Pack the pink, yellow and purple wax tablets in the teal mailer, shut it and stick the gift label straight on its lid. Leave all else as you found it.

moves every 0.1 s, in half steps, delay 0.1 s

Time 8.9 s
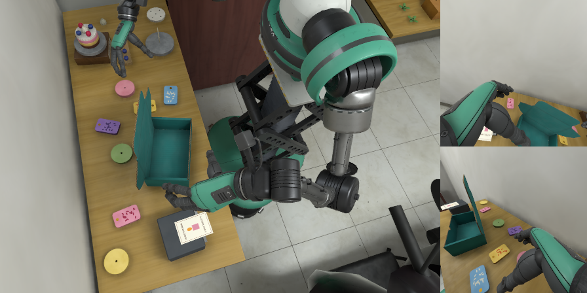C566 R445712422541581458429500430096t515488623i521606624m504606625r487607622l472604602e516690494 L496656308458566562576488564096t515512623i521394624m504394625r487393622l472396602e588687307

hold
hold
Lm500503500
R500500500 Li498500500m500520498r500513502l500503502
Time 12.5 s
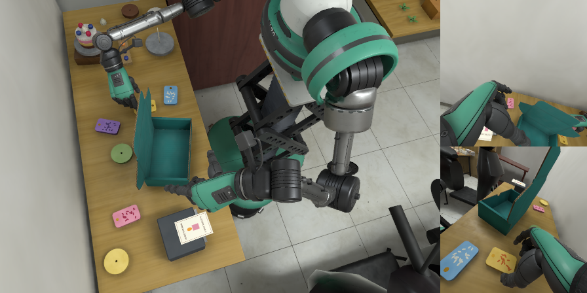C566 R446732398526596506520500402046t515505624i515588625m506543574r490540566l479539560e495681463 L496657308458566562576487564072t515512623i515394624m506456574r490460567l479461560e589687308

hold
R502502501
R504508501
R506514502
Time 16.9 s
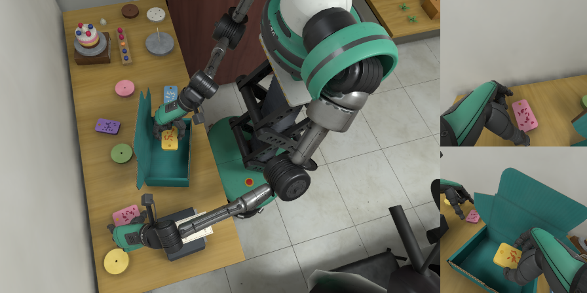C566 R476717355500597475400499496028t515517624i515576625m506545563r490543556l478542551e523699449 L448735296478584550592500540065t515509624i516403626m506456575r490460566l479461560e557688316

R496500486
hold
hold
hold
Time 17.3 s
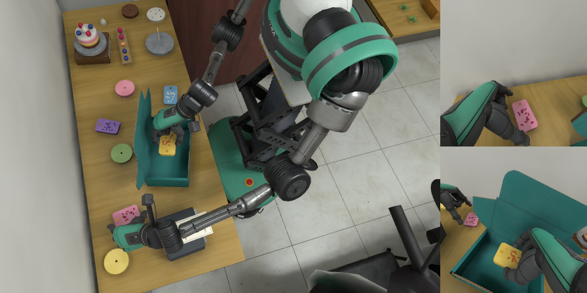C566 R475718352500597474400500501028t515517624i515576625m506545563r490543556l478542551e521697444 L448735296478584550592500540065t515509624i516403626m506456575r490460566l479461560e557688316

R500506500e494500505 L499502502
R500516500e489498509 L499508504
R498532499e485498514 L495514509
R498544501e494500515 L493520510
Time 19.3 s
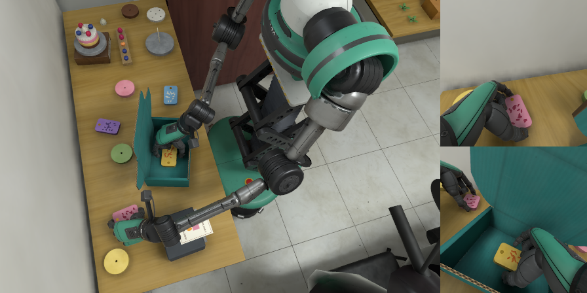C566 R474743352500597474400500501041t514508624i515585626m506543569r490540560l478540554e522699447 L446744301478584550592500540050t517498624i516410626m506456569r490460561l479460555e553689320

R500490500m500501504r500500502l501499503 L500494500
R498478499r500500502 L502480501500498500500m500500497r500499497l500499498
R498456499r500500502l501499503 L509458498499494496500
R501438502r500500502l500500502 L521440498497488491500m500500497l500499498
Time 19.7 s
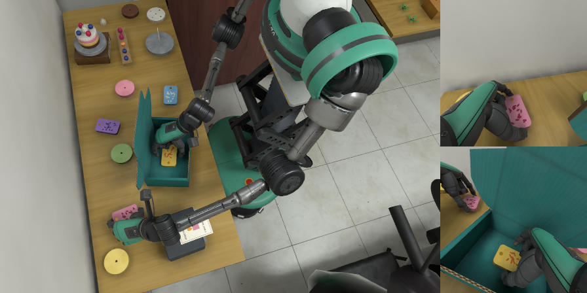C566 R474738352500597474400500501042t515507624i515585626m506544574r490540564l479539558e521698447 L446740301478584549591499542050t515498624i516409626m507456565r490459558l479459552e556689319

R504428514496502501500r500500502e486496511 L542428500494482486500m500499498r500499499
R505426531494506500500r500500502 L558424507492478483500
R508434557489512501500 L577432523491478483500
R514444581485518502500 L588446543488480484500t502482500r499499499l500499500e578516498
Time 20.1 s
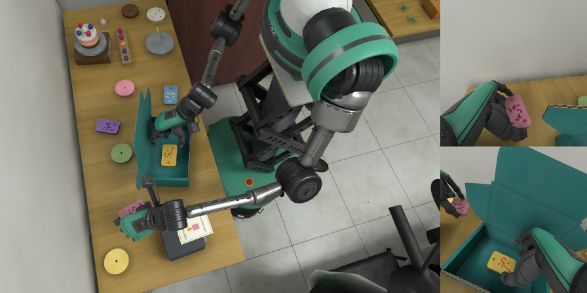C566 R475723358498595470400500505042t515507624i515585626m506544574r490540566l479539559e520699453 L458726302481589541583492555051t515497624i516409626m507455563r490458557l478459551e570691315

R515452605481522501500 L589464566488484490500
R513456617480522498500 L579476584488488497500
R504454620483518495500e526504602 L562486602490490499500
R493450617488512490500t500497500i501504500e513492596 L540490612493488502500
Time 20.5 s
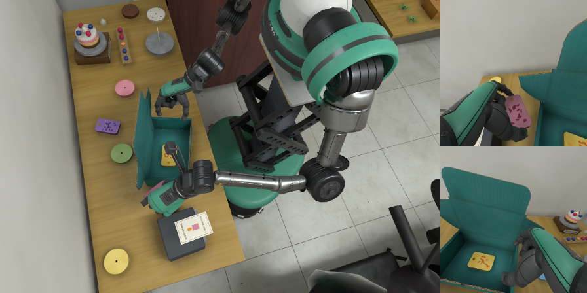C566 R477712381493590457402502520042t515507624i515585626m506544574r490540566l479539559e527702473 L475720319480593531576495565051t516497624i516409626m507455563r490458556l478458551e585696319

R468456607494504486500t500492500i501509500 L515496619494488505500
R445466594500498485500t499486500i500514500 L497500622497488503500
R420488572506494487500t500487500i500513499 L490504610499490504500
R404510549507494492500i500507499 L487504592501492504500
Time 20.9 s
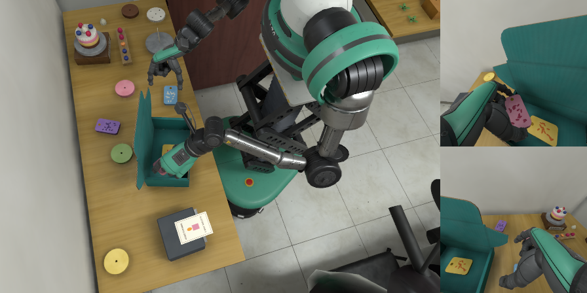C566 R470705400500589455403511520060t515496624i515598626m506544574r490540566l479539559e526699484 L476719341475593526571499571051t516497624i516409626m507455563r490458556l478458551e586701329

R395534525507496498500 L489506566
R393552504508498502500 L492504541
R394564485504500507500e466492475 L497502518
R400572470499502512500e472496467
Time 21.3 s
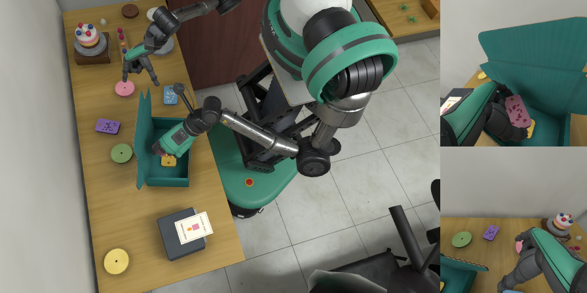C566 R444715403503591459402511518066t515491624i515601625m506544574r490540566l479539559e517695483 L474720354473593526569500573051t516497624i516409626m507455563r490458556l478458551e582704338

R409574456494502515500 L500500500
R416570444487502515500 L500498500500498500500
R431560438485500514500
R445548440483498514500
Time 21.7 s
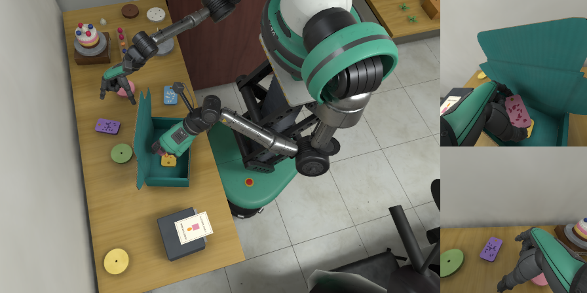C566 R428728395496589454402505518066t515491624i515601625m506544574r490540566l479539559e513695475 L474720354473593525568500573051t516497624i516409626m507455563r490458556l478458551e582704338

R462534451486498511500
R479522467489498507500
R491508481
hold
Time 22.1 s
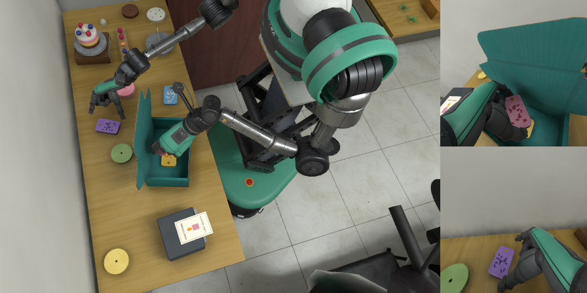C566 R420734386492584446401501516066t515491624i515601625m506544574r490540566l479539559e511695466 L474720354473593525568500573051t516497624i516409626m507455563r490458556l478458551e582704338

hold
hold
hold
R501504498 L500508500t502483500i499517500r500499499
R501508496 L500520500
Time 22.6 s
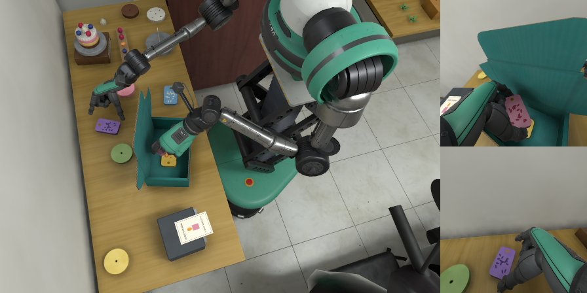C566 R420734385491584446401500517066t515491624i515601625m506544574r490540566l479539559e511695466 L474720354473593525568500573051t516498624i516409626m507455563r490458556l478458551e582704338

R500514492 L500538500
R500518487 L499550502500502500500
R498524485 L499560502
R499528483e491492489 L498562501e513498498
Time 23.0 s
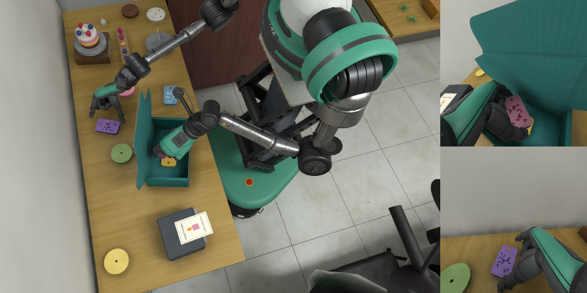C566 R420738383491584446401500517066t515491624i515601625m506544574r490540566l479539559e511695463 L474729354473593526569500573051t517498624i513409625m507455563r490457556l478458551e585704339

R499526483e486490492 L498554501
R497520489t500503500i500498500e488492492 L500538500t499487500i502512501
R500516492t500509500i500493500e494496492 L500524500t500496500i501504500
R500508494t500512500i500490500e497498495 L500510500t500501500i500499500
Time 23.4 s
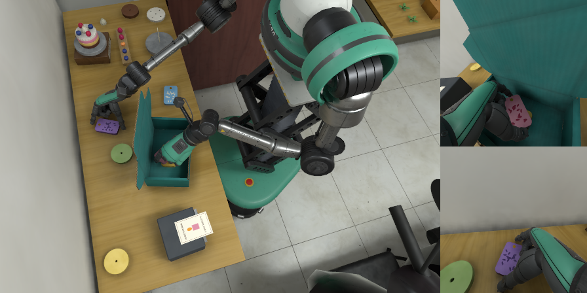C566 R419743380491584446401500517063t515493624i515599626m506544574r490540566l479539559e509693461 L474739354473593526569500573051t517498624i514409626m507455563r490457556l478458551e586704339

Rt500511500 Lt500501500i499499500
R500502500t500512500i500491499 Lt500502500i499498500
Rt499504501i500498501 L500500500t500502500
Rt499510501i500492501m500500497r500500498l500501498 Lt500506500i500495500m500501502r500501501l500501501
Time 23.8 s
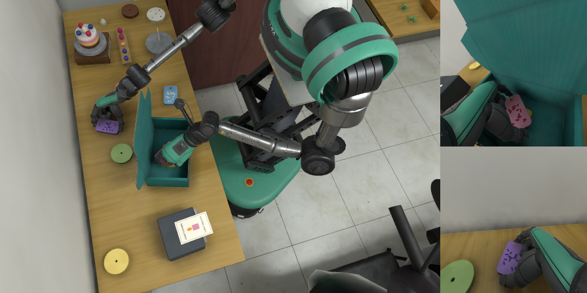C566 R419744379491584446401500517051t516502624i515592625m506544574r490540566l479539559e509693461 L474740354473593526569500573054t517500624i513407625m507455563r490457556l478458551e586704339

Rt499516500i501485501r500500497l501500497 Lt499507500i501493500m500501505r500501502l500500503
Rt499517500i501484501m500500497r500500497l501500497 Lm500502507r500502506l500501504
Rt499517500m500500497r500500497l501501497 Lm500501507r500501504l501502506
Rt499517500i501484500m500500497r500500497l501500498 Lt499501500i501499500m500500506r500503504
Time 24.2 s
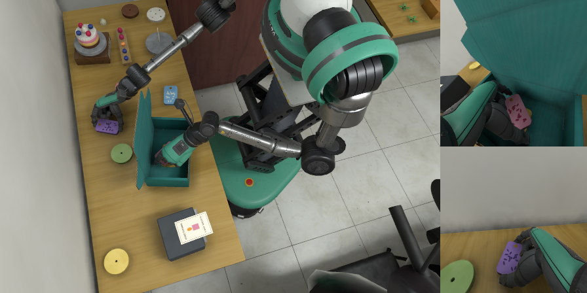C566 R419743379491584446401500517050t516502625i515591626m506544571r490540563l479539556e509693461 L474740354473593526569500573065t516507624i514399625m507457569r490459560l478459554e587704339

R500500500m500500497r500500497l500500498 L500498500r500502503l501500502
R500492500m500500497r500500497l500500498 L500488500r500501503l500500502
R499480502 L500476500
R501456502502504499500m500500497r500501497l500501498 L500458500500502500500r500500502
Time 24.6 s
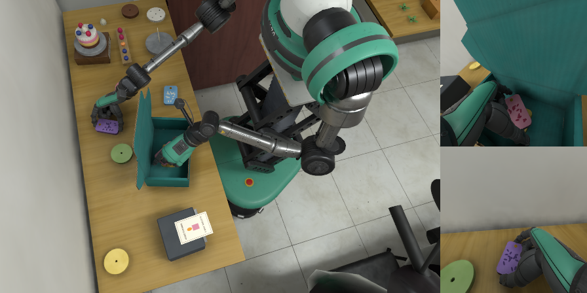C566 R419743379491584446401500517050t515503625i515591626m506544567r490540560l479540554e509693461 L474739354473593526569500573066t515508624i515399625m507456574r490461564l478460558e586704339

R506434508503506497500 L501442496r500499502l501501501
R513410512506510493500t501517500m500500497 L503434484500508500500
R522398519509514490500 L507436469502516501500
R530390526510518488500m500501498r500501499l500501499e485488510 L512446445504526499500
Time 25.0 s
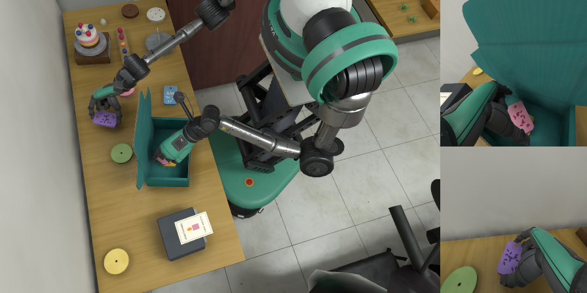C566 R421727382491586450403503523050t515503625i515591626m506544564r490541557l479540552e508693464 L474726352474593527572500569066t515508624i515399625m507456574r490460566l479461560e585703334

R540390528510518488500 L516456425506534500500
R554394530508518488500 L518462410506542502500
R566402532505516489500r499501499 L521468402505546504500
R581416530504514493500 L520468397505546506500
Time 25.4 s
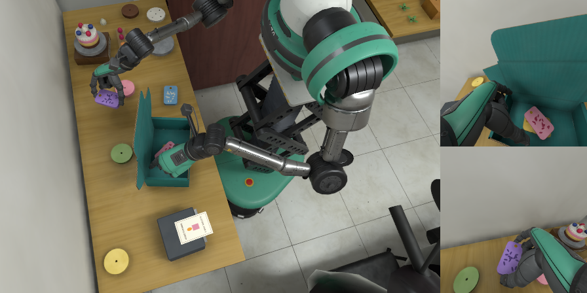C566 R429707387492589455406508534050t515503625i515591626m506545562r490541557l478541551e506691465 L477718338481592535585498552066t515508624i515399625m507456574r490460566l479461560e589697321

R593430525502514499500e510506509 L517466399507546506500
R606448517503512503500e516512509 L512468410507542506500
R613466504503510505500e523516500 L508472423507534506500
R613484483506510508500e523516486 L505480447505524506500
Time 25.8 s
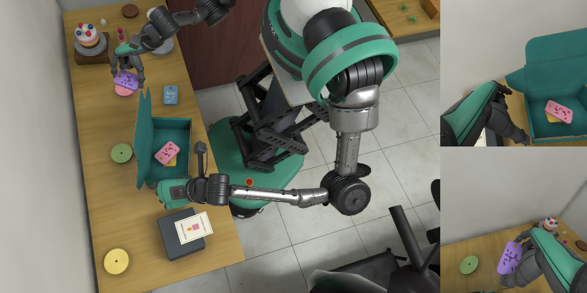C566 R449692393488590458410508544050t515503625i515591626m506545562r490542556l478541551e508693467 L481712317490590543598501522066t515508624i515399625m507456574r490460566l479461560e592684305

R608500465509510511500e530520463 L505488468503516505500
R596518445511510512500e568536424 L503496484501508502500
R582534428514512510500e591538404
R560544416512514508500t502517500r500501500e571516406
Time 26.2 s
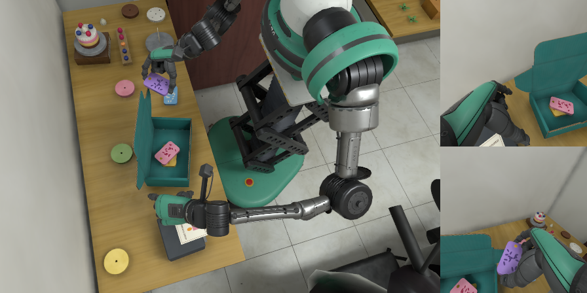C566 R470692387478591465414499550050t515503625i515591626m506545562r490542556l478541551e517698459 L482709309493588547600504509066t515508624i515399625m507456574r490460566l479461560e591681302

R538554407511516505500e535496417
R513564406504516499500e496478428
R493570410499518496500e470466439
R480568425494518492500e465462450
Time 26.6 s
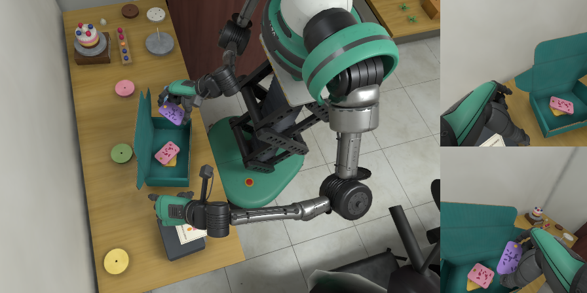C566 R479704368471593475420491560050t516503625i515591626m506545562r490543556l478541551e526699440 L482709309493588547600504509066t515508624i515399625m507456574r490460566l479461560e591681302

R478562441492514491500e470468460
R480544461492510493500e476476476
R486528477491506495500e479482487
R491512489e486490498
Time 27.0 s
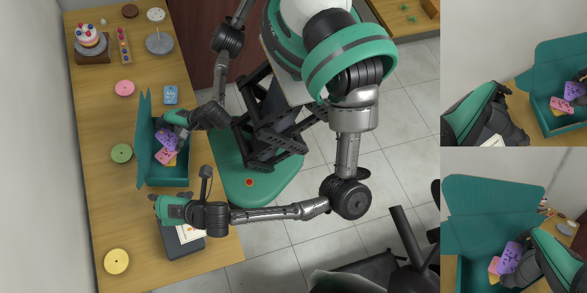C566 R475718354473593475428498569050t516503625i515591626m506545562r490543556l478541551e519691431 L482709309493588547600503509066t515508624i515399625m507456574r490460566l479461560e591681302

R496504499
hold
hold
R500508500 L500498500
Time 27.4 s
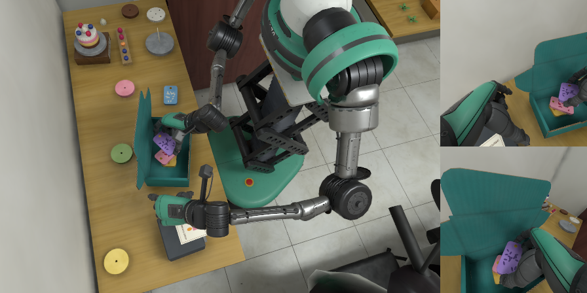C566 R474719353473593473428500570050t516503625i515591626m506545562r490543556l478541551e518690431 L482709309493588547600503509066t515508624i515399625m507456574r490460566l479461560e591681302

R500518500e493496502
R498532499e486494506
R496542501e481494507
R498554501e481494507
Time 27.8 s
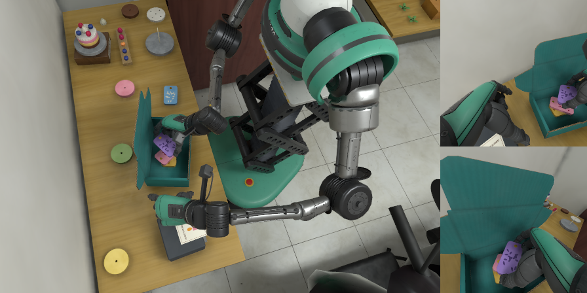C566 R474722353473593473428500570050t516503625i515591626m506545562r490543556l478541551e517690432 L482709309493588547600504509066t515508624i515399625m507456574r490460566l479461560e591681302

R498554501e480490504
R498546499e480488503
R498534499t501513500i500488500e483490501
R499520502t500504500i500496500e487492500
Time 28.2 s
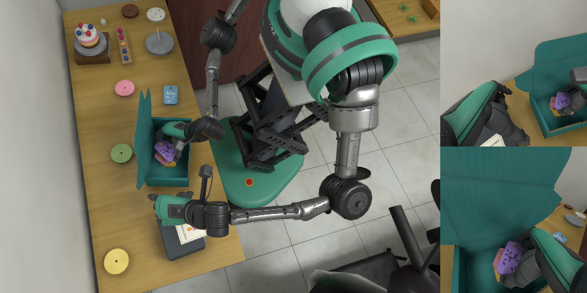C566 R473734353473592473428500570050t516503625i515591626m506545562r490543556l478541551e513688433 L482709309493588547600503509066t515508624i515399625m507456574r490460566l479461560e591681302

R500510500t500499500i500501500e491494502
Rt500499500i500501500
Rt500498500i500501500
Rt500498500i500502500
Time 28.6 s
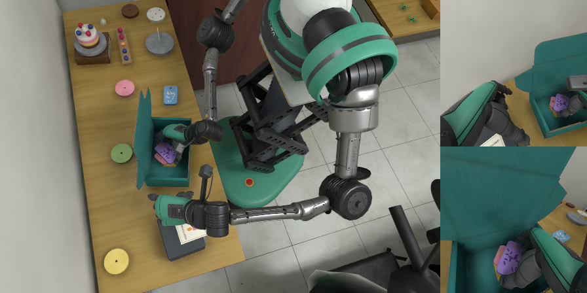C566 R473737353473592473428500570053t516501624i515593625m506545562r490543556l478541551e511687433 L482709309493588547600503509066t515508624i515399625m507456574r490460566l479461560e591681302

Rt500494500i500506500m500499502r500499501l500499501
Rt499492500i500508500m500499506r500498504l501498503
Rm500499508l501498505
Rm500499507r500499507l500499503
R499498502m500500506l500500502
